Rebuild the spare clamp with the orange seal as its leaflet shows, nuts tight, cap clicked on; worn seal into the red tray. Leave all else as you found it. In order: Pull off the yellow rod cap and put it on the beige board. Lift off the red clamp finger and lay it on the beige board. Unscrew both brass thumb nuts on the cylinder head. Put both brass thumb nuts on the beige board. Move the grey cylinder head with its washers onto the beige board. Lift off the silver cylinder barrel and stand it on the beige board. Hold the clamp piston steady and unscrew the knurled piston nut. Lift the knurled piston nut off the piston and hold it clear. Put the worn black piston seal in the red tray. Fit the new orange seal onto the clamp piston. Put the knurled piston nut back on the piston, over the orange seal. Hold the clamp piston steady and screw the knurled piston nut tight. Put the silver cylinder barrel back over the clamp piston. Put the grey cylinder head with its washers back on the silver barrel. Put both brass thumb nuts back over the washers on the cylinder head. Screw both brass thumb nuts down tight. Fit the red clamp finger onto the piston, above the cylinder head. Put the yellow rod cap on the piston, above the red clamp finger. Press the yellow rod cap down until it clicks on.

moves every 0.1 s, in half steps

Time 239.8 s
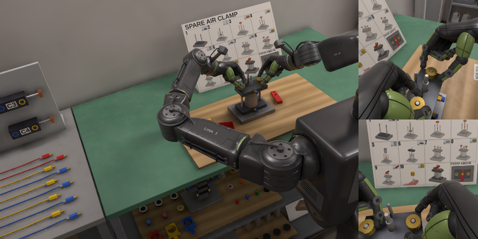C539 R552688531438578500499500600021t515522624i515572625m506543574r490540566l478539559e658649514 L536687525555578471454500411005t517468623i516441624m507455562r490458556l478459551e476659446

Lt497477491i504520492
hold
hold
Lt502481493i499509496
Lt501482493
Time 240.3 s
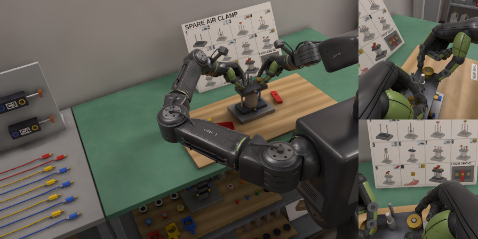C539 R552688531438578500499500600021t515522624i515572625m506543574r490540566l478539559e658649514 L536686524555578471453500412000t517462622i520456619m507455562r490458556l478459551e475659446

hold
Lt501483492i501506497
L483500510t500492496i500498500m500501503r500500502l500500501
L480498511501496503500t498508500i497481505m500502507r500501503l501501503
Lt495519502i494469507m500501507r500502508l501502507
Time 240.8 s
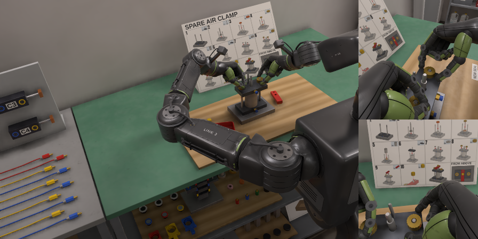C539 R552688531438578500499500600021t515522624i515572625m506543574r490540566l478539559e658649514 L535686524555578471453500412000t519463622i521454620m507456566r490458558l478459552e476659446

L484502508t494520502i495468506m500501508r500501505l500501504
Li495471504m500500506
Lt499504500i496485500r500500502l500500502
Lt501499500i499500500
Li501506500r500500502
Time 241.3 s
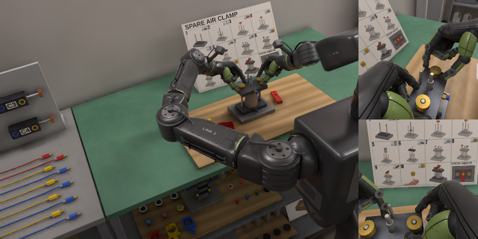C539 R551689532438579500499500600021t515522624i515572625m506543574r490540566l478539559e658649514 L533687526555579472455500411029t514482624i514420625m507457574r490459564l478460558e475659446

Lt501498500i501507500r500500502l500500501
hold
L500498500i500502500
Lt500499500
Li500501500
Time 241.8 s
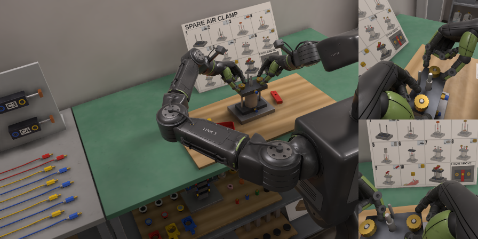C539 R552688532438578500499500600021t515522624i515572625m506543574r490540566l478539559e659649514 L533686526555579472455500411023t515480624i516427626m507457574r490459566l478460559e475659445

Lt500499501i499502500
Lt500499500
Li500501500
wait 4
R501494498
R501474498 L501496498
R505454498501496498500 L501492498
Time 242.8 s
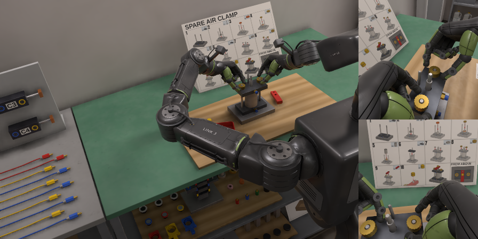C539 R552686531438578500499500600021t515522624i515572625m506543574r490540566l478539559e659648514 L533686526555579472455500411021t515478624i515428626m507457574r490459566l478460559e475659445

R514454502501484496500 L501480498
R522466505502470494500 L500472496
R527480507503458493500 L497470492501498503500
R529492508506452491500e544498483 L489472489502494505500
R529498508506450491500 L479476483503492510500
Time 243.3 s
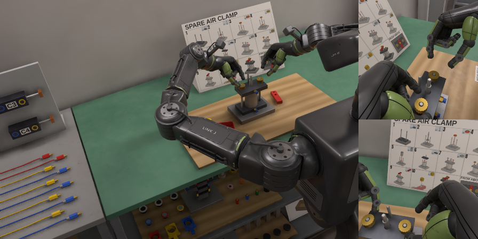C539 R557679533445582485470498595021t515522624i515572625m506543574r490540566l478539559e669646510 L532680524554580474457500410021t515478624i515428626m507457574r490459566l478460559e474655444

R529498508506450491500 L471478475504488512500
R530500506506450491500 L466484471506486513500
R530500506506450491500 L465490469507486516500e476474453
R530502506506448491500 L463496468506484517500
R530502506506450491500 L464498466505486515500
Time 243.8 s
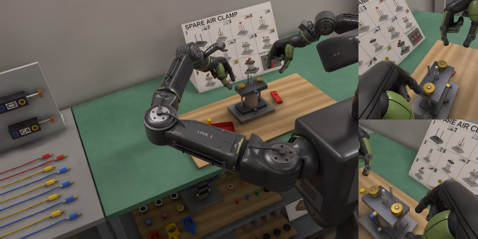C539 R566680535463587467430497571021t515522624i515572625m506543574r490540566l478539559e674650509 L522677518545588485469499405021t515478624i515428626m507457574r490459566l478460559e468649432

R528500505507450492500 L467502469504488512500
R526500504507452492500 L475502477504490512500
R523500503505460493500 L479500483504490510500
R517500500502472494500 L483498484503492508500
R509498499501484496500 L490498487
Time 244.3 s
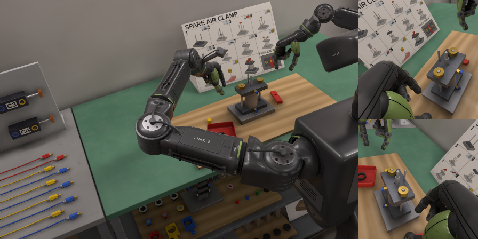C539 R573680536483590461408500540021t515522624i515572625m506543574r490540566l478539559e670653511 L515678512537592492479500402021t515478624i515428626m507457574r490459566l478460559e464648423

hold
R501498498
L501498498
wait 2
Rt500499500i500502500m500500501
Rt500492502i501510502m499501512
Rt500480502i502520502m498510532
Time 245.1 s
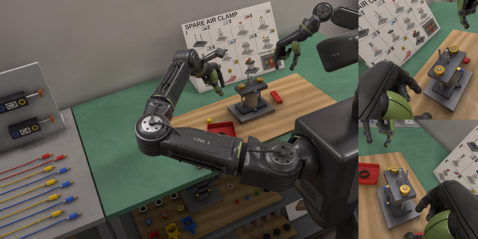C539 R574680536484591461407500538025t515520625i516576626m506543577r490540566l478539559e669653511 L514678512537593492479500402021t515478624i515428626m507457574r490459566l478460559e464648422

Rt500472499i505527499m499537546
Rt500475497i506523497m500557537
Ri506513497m502547517
Rm502529502
hold
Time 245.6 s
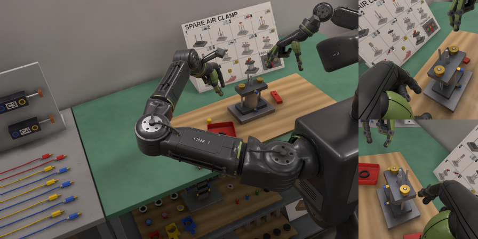C539 R574680536484591461407500538096t515488623i523605624m506601625r490540566l478539559e669653511 L514678512537593492479500402021t515478624i515428626m507457574r490459566l478460559e464648422

hold
Rm500502500
hold
Lt500502501i500497501m499500502
Lt500510502i501487502m499498516
Lt500522502i502477501m498483537
Lt500528499i505475499m498451546
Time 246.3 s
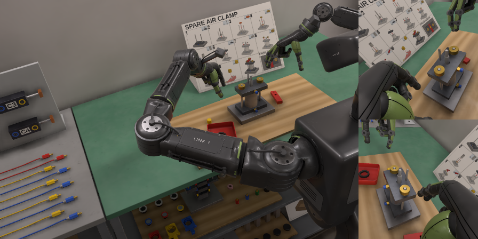C539 R574680536484591461407500538096t515488623i524606624m506607625r490540566l478539559e669653511 L514678512537593492479500402040t515489626i516414628m505454594r490459566l478460559e464648422

Lt500523496i506480496m501442532
Lt500513497i506489497m502458511
Lm502479500
hold
hold
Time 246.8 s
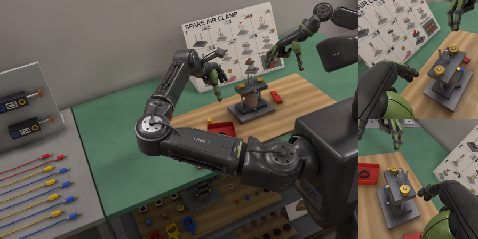C539 R574680536484591461407500538096t515488623i524606624m506607625r490540566l478539559e669653511 L514678512537593492479500402096t515512623i524395624m506394625r490459566l478460559e464648422

hold
R497518507509488499500t500513501i500488501m500491500e487502506 L492520503503510508500t500492501i500512501m500509500
R491542516518476499500t500516501i500484501m500487500e477510510 L481544510508522516500t500489501i500516501m500513500
R486562524523466496500t500514500i500486500m500488500 L472564515512534524500t500485501i500514501m500513500
R484576530530460495500t500512500i500488500m500488500 L467576519515542528500t500487500i500512500m500512500
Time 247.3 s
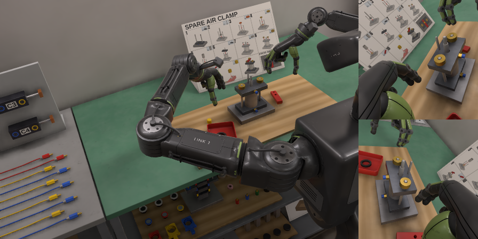C539 R572689540491595469403498523074t515503624i524590625m506595625r490540566l478539559e664655513 L510687514525596493464502407078t515501624i524410625m506406625r490459566l478460559e464651424

R483578532532458496500t500515500i500487500m500488500 L465582518514544529500t500487500i500512500m500512500e506530522
R484576530529458497500t500514500i500487500m500488500 L465580516514542529500t500487500i500511500m500512500e507528520
R488562523525464497500t500511500i500490500m500488500 L474564511513534522500t500488500i500512500m500512500e507522520
R493544517520474497500t500502500i500495500m500489500 L482546508508526516500t500490500i500511500m500512500e506520513
R497520507512488498500t500501500i500497500m500495500 L490520503504514510500t500491500i500505500m500511500
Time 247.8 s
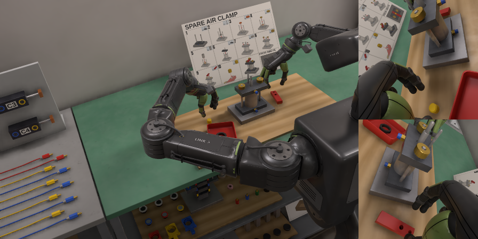C539 R568708549501600492401500488040t515519624i524573625m506576625r490540566l478539559e654663516 L501706519502600499435500424040t515482624i524428626m506425625r490459566l478460559e466658429

R500506500504496500500t500498500i500499500m500501500 Lt500496500i500504500m500505500
Rt500506499i500496499m500498499r500500499 L503496499502500501500t500497500m500503500
Rt500503500i500499500m500497500r500499500 Lt500501500i500501500
Rt500507499i500497499m500496499r500500499 Lt501493499i500504499m500504499r500500499l501500500
Rt500499501i500501501m500501501r500500501 Lt500498500i501500500m500501500r500501500
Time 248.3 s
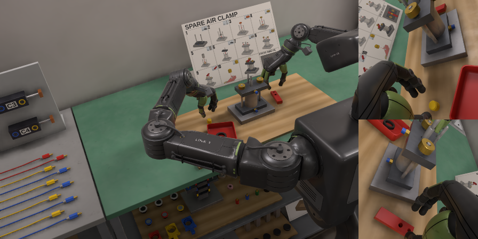C539 R568709549501600494401500486033t515523624i524571625m506572625r490540566l478539559e653663516 L501707519500600500433500426029t515476624i524432625m506432625r490459566l478460559e466659430

Ri500502501m500500501 L501498498t501491498i500504499m500503499r500500499
R501504496 L501504496t500501500i500498500m500499500r500500501
R505518493500502500500i500501500 L502514494
R507526494 L503522493m500498501
R504524495 L504524495
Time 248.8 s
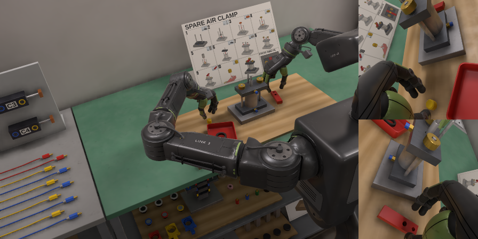C539 R569712548501600494401500487036t515521625i524572626m506572626r490540567l478539559e654665515 L501710518500600500433500426027t515474624i524432625m506432625r490460566l479460559e465660429

R501520496 L503520497
R501520498 L501518496
R503518499 L501518496
R503518499 L501518498
R501514498 L501512498
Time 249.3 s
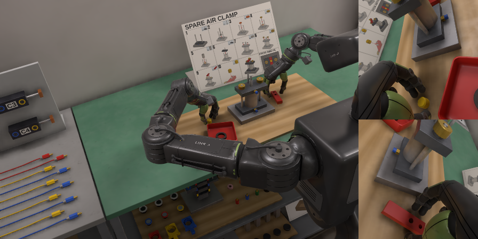C539 R569718548501600494401500487036t515521625i524572626m506572626r490540567l478539559e655668515 L501716518500600500433500426028t515474624i524432625m506431625r490460567l479460559e465663429

R501506498
hold
Rt500506500i500494500m500495500 Lt500496500i500504500m500505500
hold
Rt500506500i500494500m500494500 Lt500496500i500504500m500505500
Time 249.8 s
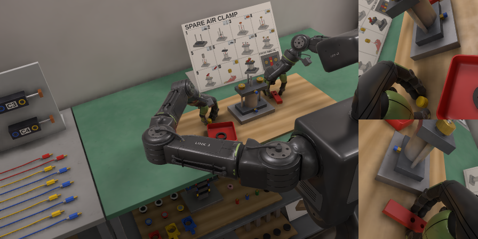C539 R569719548501600494401500487026t515526625i524567626m506568626r490540567l478539559e655669515 L501717518500600500433500426021t515471624i524435625m506436625r490460567l479460559e465663429

Rt500506500i500494500m500494500 Lt500497500i500504500m500505500
Rt500505500i500494500m500494500 Lt500497500i500504500m500505500
Rt500505500i500494500m500494500 Lt500497500i500504500m500505500
Rt500503499i500498499m500498499r500500499 Lt500497500i500504500m500505500
Rt500508497i499496498m500497498r500500498 Lt499502500i500504500m500500499
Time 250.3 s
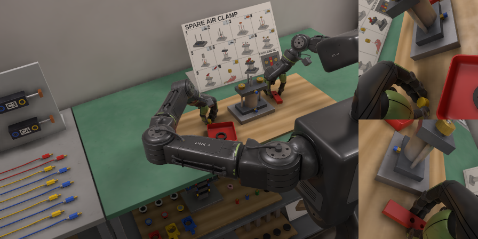C539 R569719548501600494401500487019t515529625i524563626m506563626r490540566l478539559e655669515 L501717518500600500433500426013t516469624i524441625m506441626r490460567l479460559e465663429

Rt501514496i499494498m500495497r500500497l501500497 Lt500499500i499500500m500502499r500500499
Rt501516495i499492498m500493497r500500497 Lt500492498i499501499m500504498r500500498l500500499
Rr500500497 Lt501488497i499502499m500505498r500500497l500500497
Rr500500497l501501498 Lr500500497
Rr500500497l501501498 Li500504499m500506498r500500497l501500498
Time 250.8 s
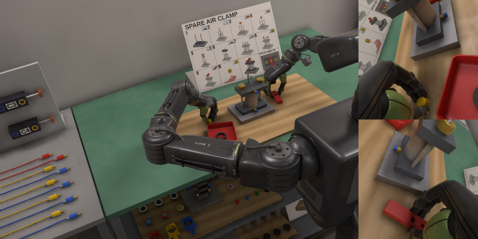C539 R569719548501600494401500487017t515531624i524563626m507563625r490540561l479540555e655669515 L501717518500600500433500426011t516467624i523441625m506441625r490460563l479460556e465663429

Rr500500497l500500498 Lt500492498r500500497l501499498
Rr500500497l500500498 Lr500500497l500499498
Lr500500497l500500498
Rt502514496r500501498l500501498 Lt500491497r500500497l500500498
hold
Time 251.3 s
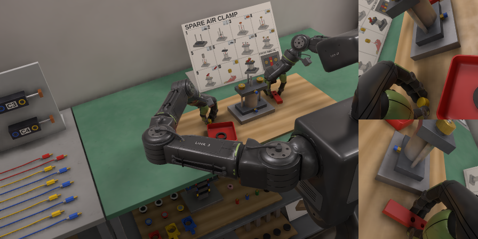C539 R569719548501600494401500487017t515531624i524563626m507563625r490540558l479541552e655669515 L501717518500600500433500426011t516467624i524442625m507442626r490460559l479460553e465663429

Lr500499498l500499498
Rr499501499l500501499 L503498499
hold
L503498499r499499499l500499499
Rr500501499
hold
Li499503499r500499499
R501490498 L503492499
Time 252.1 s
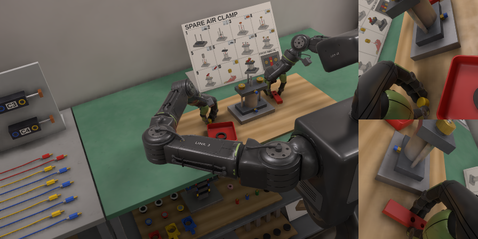C539 R569719548501600494401500487017t515531624i524563626m507563625r490542556l478542551e655669515 L501717518500600500433500426011t516467624i524442625m507442626r490458556l478458551e466663429

R501478498e500484500 L503480499
R499456497 L503458497500498500500
R500430496 L504436491499494497500
R491408490500498500500 L507418481498488495500
R479398483500496500500 L510406474497482492500e493458480
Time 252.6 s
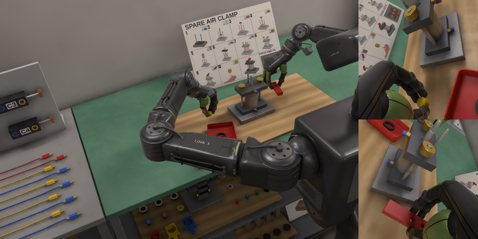C539 R568705548501600494401500486017t515531624i524563626m507563625r490542556l478542551e654662516 L502704516502600499437500423011t516467624i524441625m507442626r490458556l478458551e465658427

R464400472502492501500e468450504 L513402468493478491500e493452474
R451406465504486501500e455450504 L514402465493476491500
R441416459504482501500 L516402466494476489500
R434424454504482501500 L514404465494476489500t500489497i499504499m499507497r500499500
R429428452504480501500 L513412468493478491500t500487496
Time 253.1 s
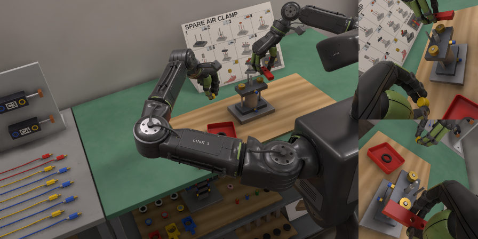C539 R554681538500600497404500474017t515531624i524563626m507563625r490542556l478542551e642650516 L506678507512599495455501411011t516467624i523441625m506442626r490457556l478458551e463647419

R431430453506480502500 L510432474494484493500i499505498
R443454460504484501500 L509456484497490497500t500489497i500504498
R464496472502490501500e465490495 Lt500491498m500506498
R482520486502496501500e487506499 L504494500t500492498i500503499
R498520495e499512502
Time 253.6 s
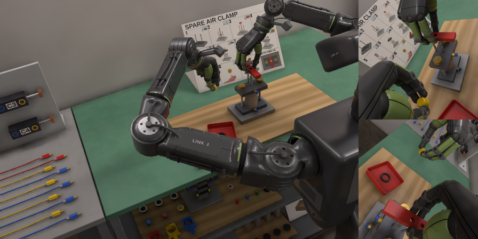C539 R540674530500600500407500462017t515531624i524563626m507563625r490542556l478542551e629645515 L507668503516599494463500407011t515467624i524442625m506442626r490457556l478458551e463643417

R503510497e499508502
Re500502500
hold
R503498499
hold
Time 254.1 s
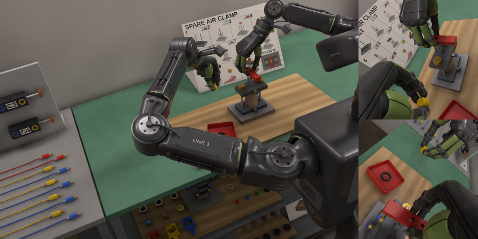C539 R540676529500600500407500462017t515531624i524563626m507563625r490542556l478542551e630646515 L508668503516599494463500407011t515467624i524441625m506442626r490457556l478458551e463643417

hold
hold
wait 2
R505498498t503514496i498491497r500501500 L504498500
hold
hold
